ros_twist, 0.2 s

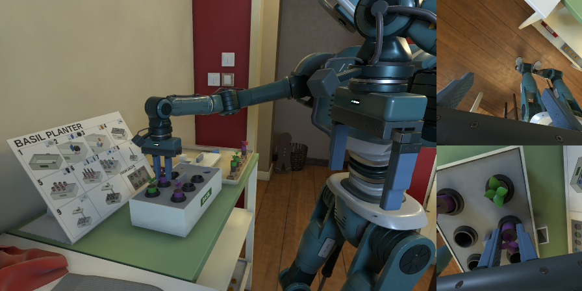R 564 -121 115, 0 0 -100, 90 -45 -1, 24. L 253 329 293, 0 -1 -100, 0 -100 1, 110. Base. Camera 490 643 447, -12 -95 -30, -99 12 0

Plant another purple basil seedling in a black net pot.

right_twist: {linear: {x: -0.002, y: 0.000, z: -0.027}, angular: {x: 0.00, y: 0.00, z: 0.00}}
right_gripper: {position: 0.021}
left_twist: {linear: {x: 0.000, y: 0.000, z: 0.000}, angular: {x: 0.00, y: 0.00, z: 0.00}}
left_gripper: {position: 0.110}
cmd_vel: {linear: {x: 0.000, y: 0.000}, angular: {z: 0.00}}
